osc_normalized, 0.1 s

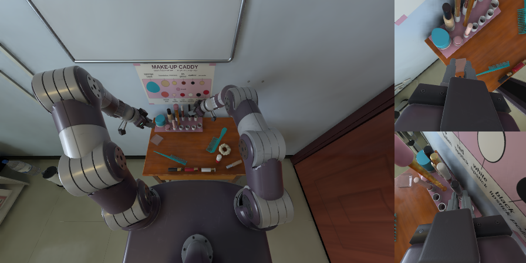R 601 38 859, 29 64 -71, 91 -42 -1, 12. L 464 248 926, 31 -34 -89, -76 -65 -1, 24. Base. Head 0 57. Camera 13 1 1551, 54 0 -84, 0 -100 0

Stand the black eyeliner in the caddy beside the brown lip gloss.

[0.000, 0.000, -0.050, 0.000, 0.000, 0.000, 1.00, 0.000, 0.000, 0.000, 0.000, 0.000, 0.000, 0.50, 0.000, 0.000, 0.000, 0.000, 0.000]
